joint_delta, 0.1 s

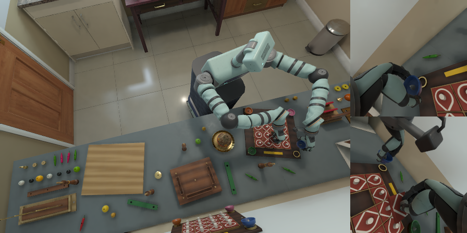R joints 119 31 -84 88 94 -99 121, 607 47 125, 3 -2 -100, 99 -10 3, 5, tips 13 29 105, 20 48 105, 5 45 105. L joints 107 59 -82 83 90 -73 77, 704 176 111, -1 0 -100, -100 0 1, 43, tips 13 -9 104, 20 -65 105, 6 -65 105. Torso joints 112. Base. Camera 598 -556 1182, -34 8 -94, 39 92 -7

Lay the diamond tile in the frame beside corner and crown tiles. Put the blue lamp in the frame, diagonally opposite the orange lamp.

R492423500446464520478495t500508498i499497499m500496499 L479440507387483537441485t500491499i499505499m500504499 B500500500
